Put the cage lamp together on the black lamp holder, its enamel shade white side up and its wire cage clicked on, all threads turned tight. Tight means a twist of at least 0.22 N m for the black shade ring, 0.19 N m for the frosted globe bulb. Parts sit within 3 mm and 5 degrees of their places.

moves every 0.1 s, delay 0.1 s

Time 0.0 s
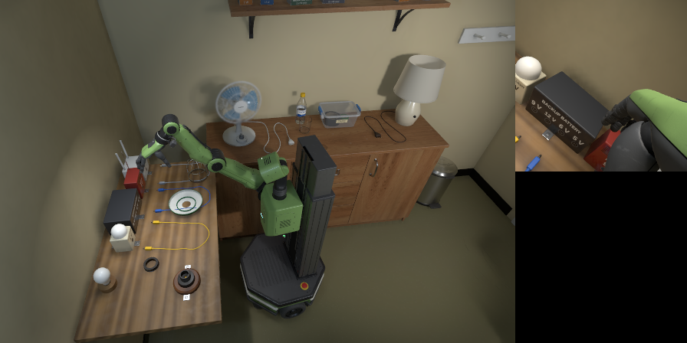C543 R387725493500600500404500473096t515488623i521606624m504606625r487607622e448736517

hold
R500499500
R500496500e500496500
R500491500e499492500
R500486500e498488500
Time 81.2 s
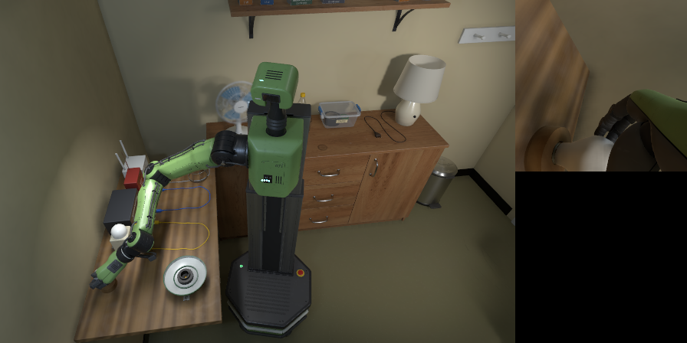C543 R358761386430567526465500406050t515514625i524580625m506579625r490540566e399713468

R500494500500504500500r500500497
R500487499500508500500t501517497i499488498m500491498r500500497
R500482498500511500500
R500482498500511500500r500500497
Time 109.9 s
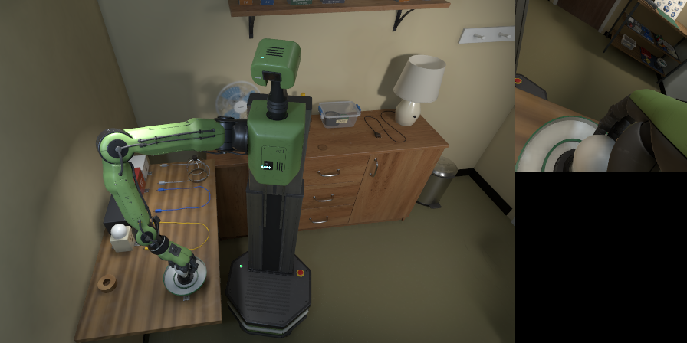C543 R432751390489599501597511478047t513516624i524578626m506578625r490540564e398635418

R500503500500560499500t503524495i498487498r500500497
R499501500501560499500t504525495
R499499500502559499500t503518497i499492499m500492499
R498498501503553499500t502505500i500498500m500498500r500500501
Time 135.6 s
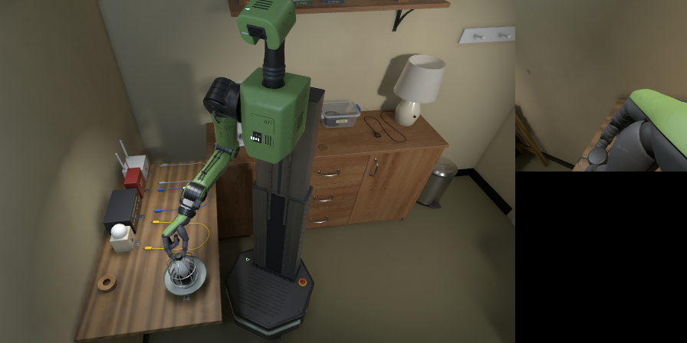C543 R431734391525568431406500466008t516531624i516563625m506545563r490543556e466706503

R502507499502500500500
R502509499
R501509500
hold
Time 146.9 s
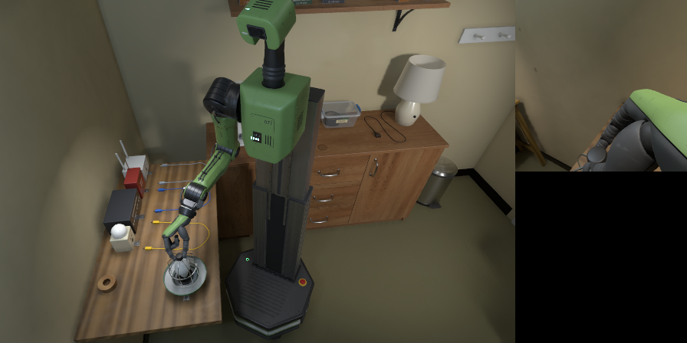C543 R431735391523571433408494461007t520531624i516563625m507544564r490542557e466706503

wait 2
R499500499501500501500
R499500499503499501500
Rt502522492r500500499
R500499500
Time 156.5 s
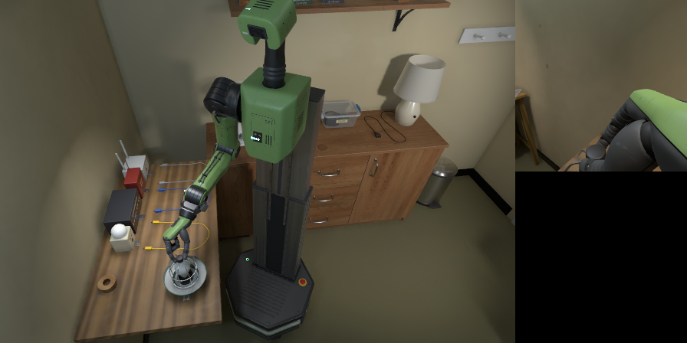C543 R431739391519577439414483452006t525533624i516564625m507545563r490543555e467707503

R500494500500500500500i501494499m499500501r500500501
R500495500t497504499i501495499m499500502r500499502
Rt499504499m500500503r500499503
Ri500495499m500500503r500499503
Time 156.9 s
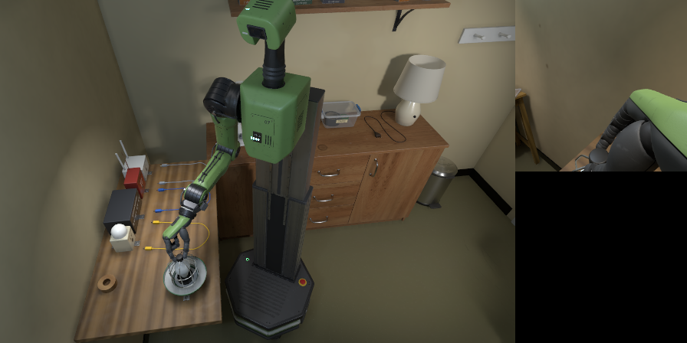C543 R431737391519577439414483452008t518531624i515565626m506544563r490543556e466706503

Rm500500503r500499503
Rt500506499i501494499m500499503
Rt503513496i502487496
Rt504521493i503480493m500500499r500501499
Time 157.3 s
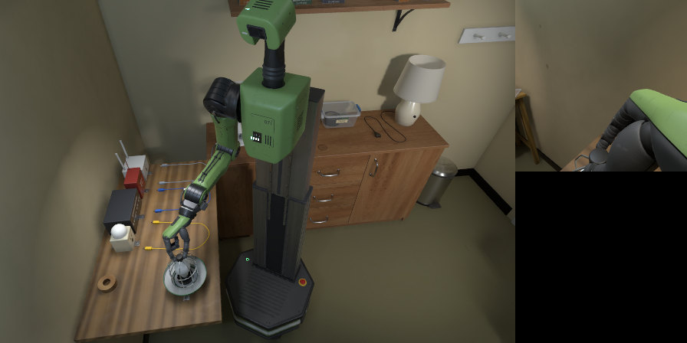C543 R431737391519577439414483452008t518531624i515565626m507544567r490541560e467706503

R500496499t505523491i504478492r500501498
R500492499t503523491m500500497r500501497
Rm500500497
R500497500m500501498r500501498
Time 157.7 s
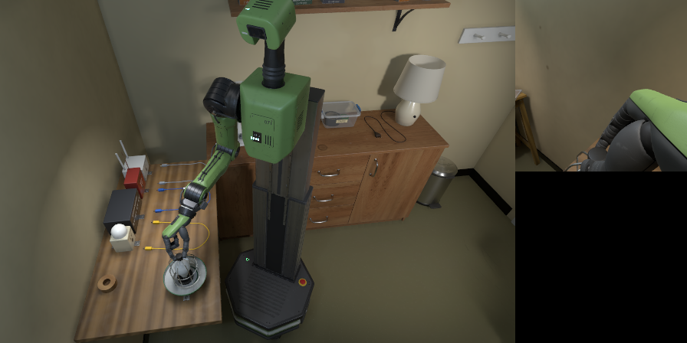C543 R431735391519577439414483452005t524533624i516563626m507544565r490542558e466706503

Rm500501498
hold
R500500500500499501500
R500500499502497504500
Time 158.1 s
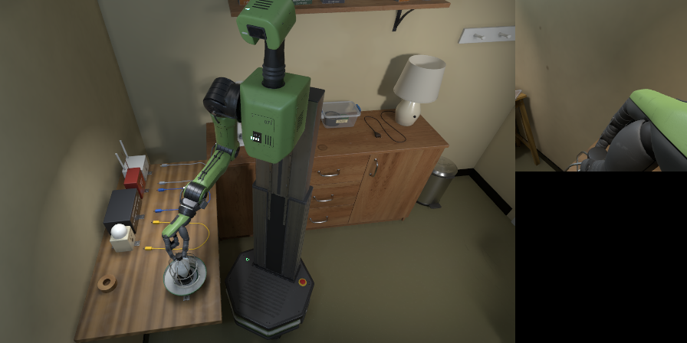C543 R431735391519577439414483452006t524533624i516564626m507545563r490543556e466706503

R500499498505496507500
R500498498504497505500
R500499499t501521492r500500499
hold
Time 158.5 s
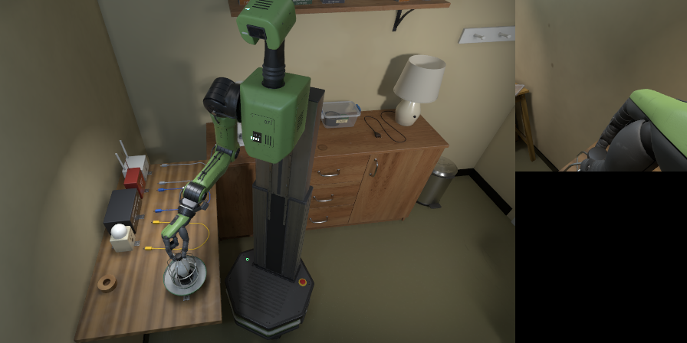C543 R431734391516581443417479448006t524533624i516564626m507545563r490543556e466707502

hold
R501504501500499501500
R501508501500499502500
R501510500500499501500
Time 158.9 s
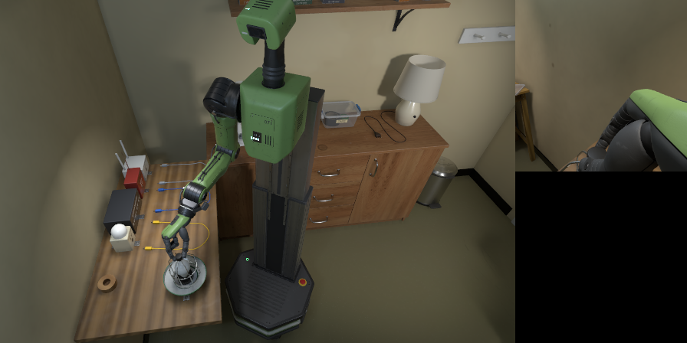C543 R431735391515581443418479447005t526533623i516563626m507545563r490543555e466707502

R501509500
hold
R500505501
hold
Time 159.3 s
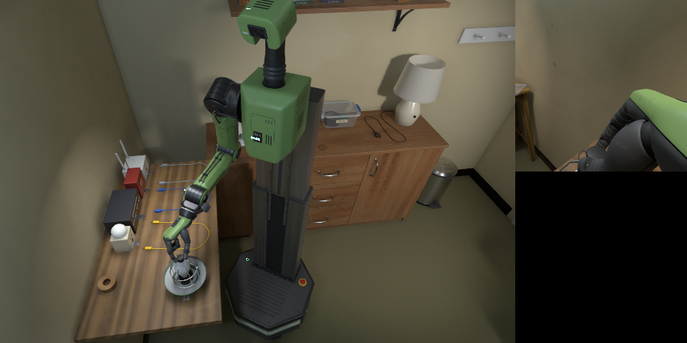C543 R432738391515581443419477447005t527533623i516563625m507545563r490543555e467707502

hold
R498500501
R497497501
R497500501
R499504500t498518494i502483495
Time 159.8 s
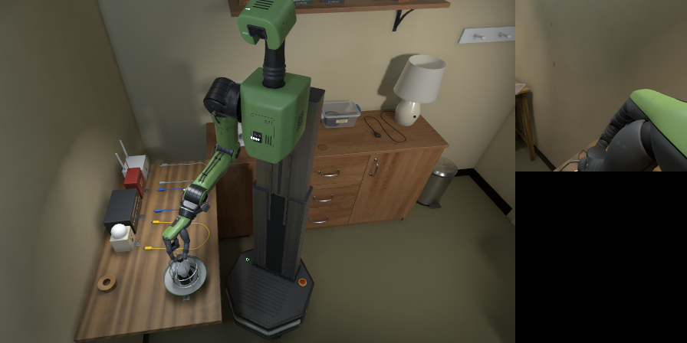C543 R431737391515581443418478447005t527533623i516563625m507545563r490543555e466707502

Rt495511497i500489497
R500504501t495513496i501487496
Rt495515495i502485495
Rt496518494i503483494
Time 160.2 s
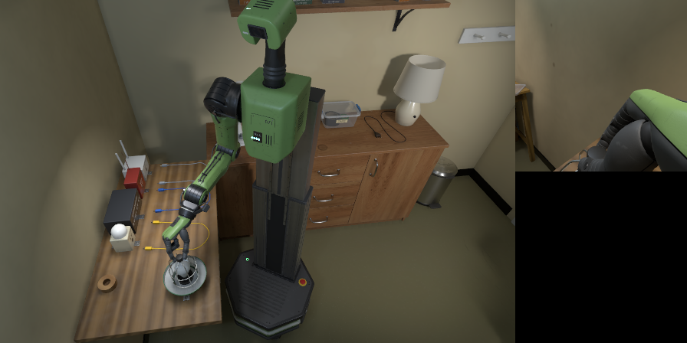C543 R431737391515581443418477447005t527533624i515563625m507545563r490543555e466707502

R499503501t496521492i503480492
R499498500t497518494i503483494
R499495500t497516495i502485495
R499498500t495509498i501492498
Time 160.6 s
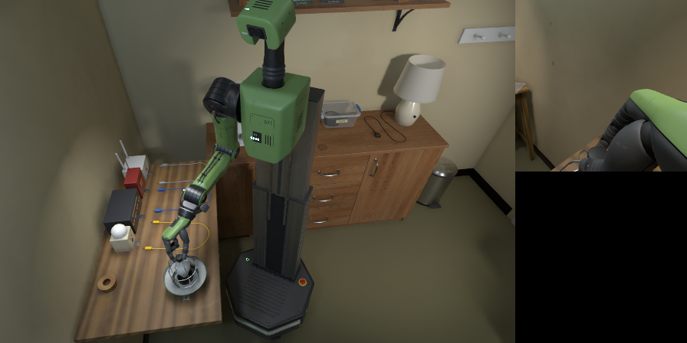C543 R430738391515581444418478447005t526533624i515563625m507545563r490543555e466707502

R500503500
R500504500
Rt497510497i502489497
Rt497511496i502486496
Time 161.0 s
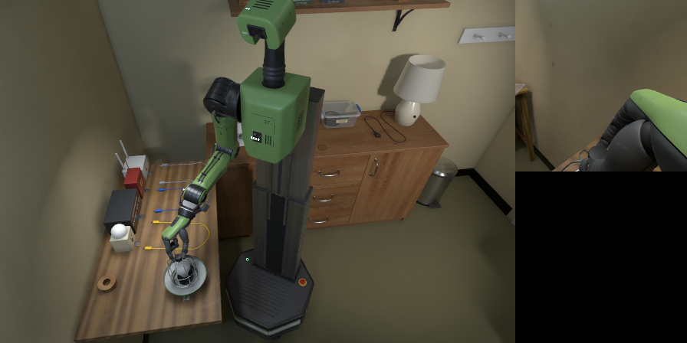C543 R430738392515581443418478447005t525534624i515565626m507545563r490543555e466707502

Rt497513496i502483495
Rt498511496i502487496
R500502499t499504499i500496499
R500501499t500499500i500501500
R499500499t500498500i500502500
Rt500496500i500503500
R500499500502501499500t500495500i500504500
R500499500505502498500t495490501i500507500m500499505r500498504
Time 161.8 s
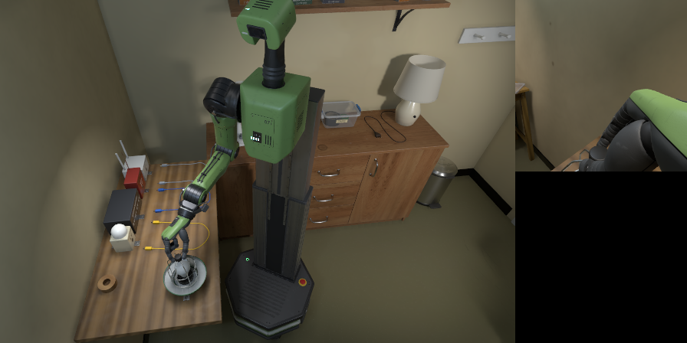C543 R430738391515581443418478447009t525532624i515567626m507545563r490543555e466707502

R500498499508503497500t493491501i500505500m500498507r500499505
R499499499510503496500t492493501m500498508r500500507
R499498498511504495500t494497500m500500506r500499506
R499499499512504495500t495498500m500501504r500499505
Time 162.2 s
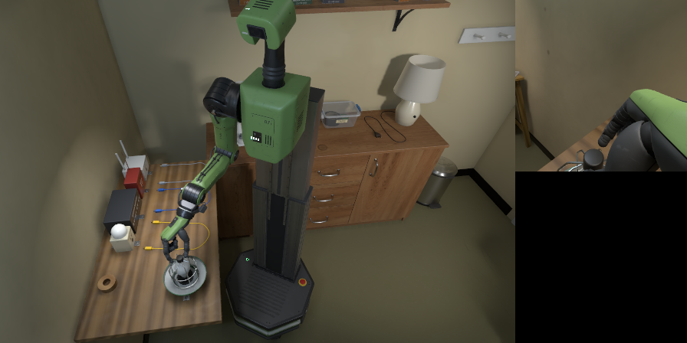C543 R430737391517586451416487448020t519522625i515573626m507543569r490542560e465708498

R499499499510503496500m500501503r500498503
R499498499507502497500i500499500
R500499500
hold
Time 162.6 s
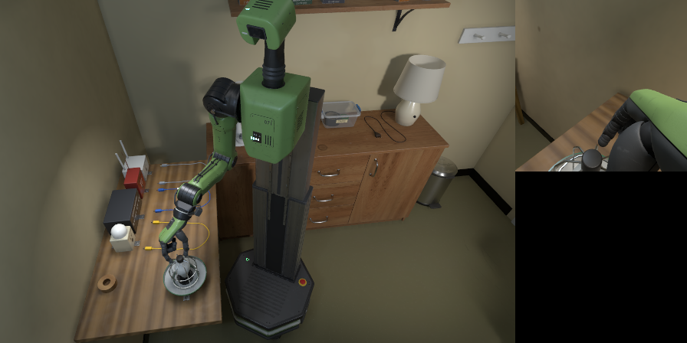C543 R430737391521590462413499450022t515521625i515573626m507543574r490540565e464710491

hold
hold
R504501498500499500500t501504499i501495499
R506502497500498500500t501511498i501488498m500500498r500501498
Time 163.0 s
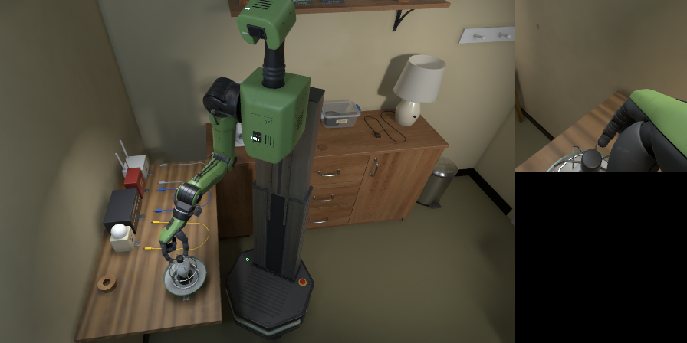C543 R430737392521591463413500451022t515521625i515573626m507543574r490540566e464710491

R505501497t500508500i500492500m499500500r500500501
Rt500501500i500499500r500500501
Rt501510498i501490497m500500499r500500499
Rt502520493i503480492m500500497r500500497
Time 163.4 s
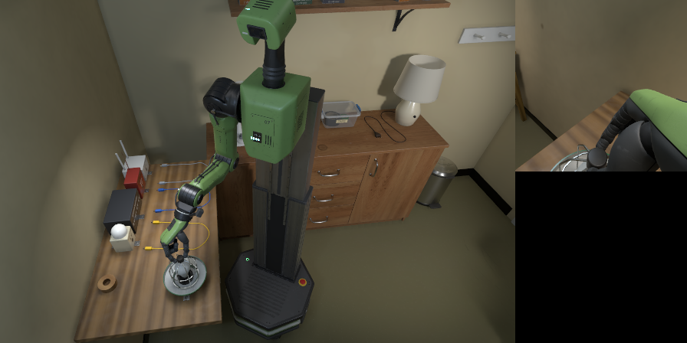C543 R431737391522591463414500449011t515528624i515565625m506543573r490540566e466711490

Rt503527491i504474490
R501501500t502525491i504476491m500500497r500500497
R500503500m500500497r500500497
R499506500m500500497
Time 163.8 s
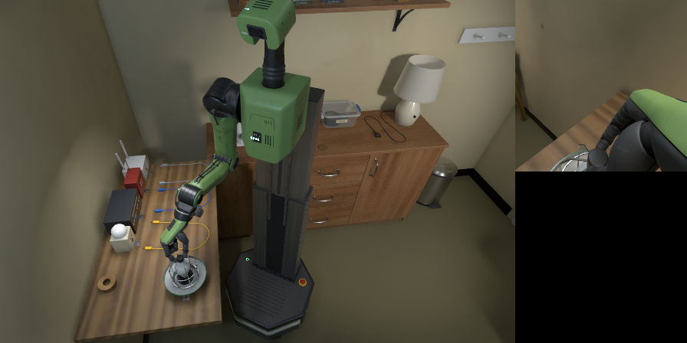C543 R431737391522590463414500449007t515530624i515562624m506543570r490540563e466711490

R498508501m500500497r500500497
R498511501501500500500
R497513500m500500497r500501497
R497515500
